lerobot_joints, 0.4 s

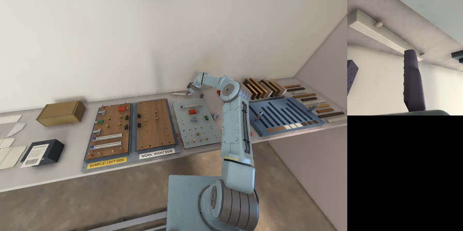R joints 14 68 38 58 -25 52 -78, 785 95 37, 25 44 -86, -92 38 -8, 58. Torso joints 488. Base. Head 2 49. Camera 17 186 656, 65 2 -76, 3 -100 0
{"j1.pos": 14.4, "j2.pos": 67.5, "j3.pos": 37.7, "j4.pos": 57.9, "j5.pos": -24.9, "j6.pos": 51.9, "j7.pos": -78.2, "grip.pos": 81, "t1.pos": 488.0, "forward.pos": 0.0, "left.pos": 0.0, "turn_left.pos": 0.0, "pan.pos": 1.5, "tilt.pos": 49.4}

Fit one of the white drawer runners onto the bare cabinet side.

{"j1.pos": 11.8, "j2.pos": 71.7, "j3.pos": 37.0, "j4.pos": 48.9, "j5.pos": -26.0, "j6.pos": 56.8, "j7.pos": -81.0, "grip.pos": 29, "t1.pos": 488.0, "forward.pos": 0.0, "left.pos": 0.0, "turn_left.pos": 0.0, "pan.pos": 1.4, "tilt.pos": 49.4}
